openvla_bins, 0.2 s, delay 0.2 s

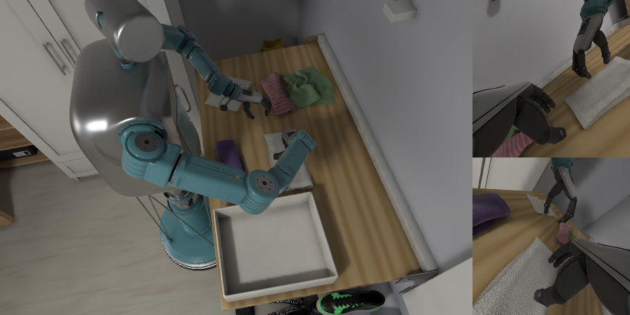R 203 -30 1249, 11 52 85, -14 -84 53, 60, tips 15 10 124, 21 84 125, 4 84 125. L 95 -177 1323, 32 60 73, -94 26 21, 44, tips 15 -17 124, 21 -76 125, 4 -77 125. Base. Camera 1915, -11 -54 -84

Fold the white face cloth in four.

130 134 139 128 129 130 159 128 128 128 128 128 128 128 128 128 128 128 128 128 128 128 119 128 128 128 128 128 128 128 128 128 128 128 128
